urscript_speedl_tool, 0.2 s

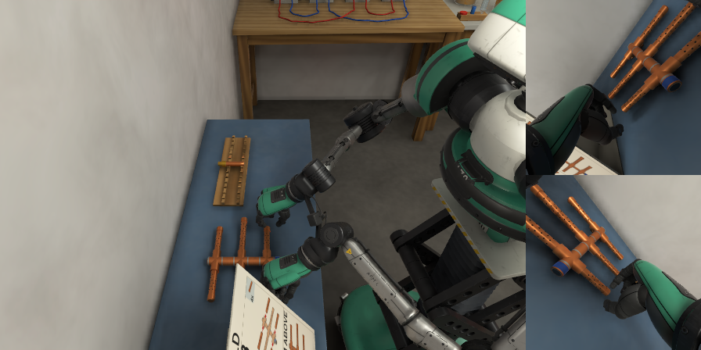R -4 795 642, -5 98 18, -100 -4 -5, 13, tips 14 27 125, 16 67 126, 7 43 69, -10 41 61, -22 39 55. L 4 794 426, -11 95 -29, 99 11 -2, 13, tips 15 -27 124, 15 -66 125, 6 -44 75, -10 -40 66, -21 -39 59. Base. Camera 837, -2 69 72, 100 3 0

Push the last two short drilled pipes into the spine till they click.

speedl(in_tool([-0.073, -0.028, 0.015, -0.17, 0.95, -0.12]), a=5) # right
rq_move(220) # right
set_thumb([0.000, 0.000, 0.000]) # right
set_index([0.000, 0.000, 0.000]) # right
set_middle([0.004, 0.001, 0.007]) # right
set_ring([0.000, -0.004, 0.008]) # right
set_little([0.001, 0.000, 0.010]) # right
speedl(in_tool([-0.003, -0.008, 0.013, -0.03, -0.01, 0.01]), a=5) # left
rq_move(220) # left
set_thumb([0.000, 0.000, 0.000]) # left
set_index([0.000, 0.000, 0.000]) # left
set_middle([0.000, 0.000, 0.000]) # left
set_ring([0.000, 0.000, 0.000]) # left
set_little([0.000, 0.000, 0.000]) # left
set_base([0.000, 0.000, 0.00])
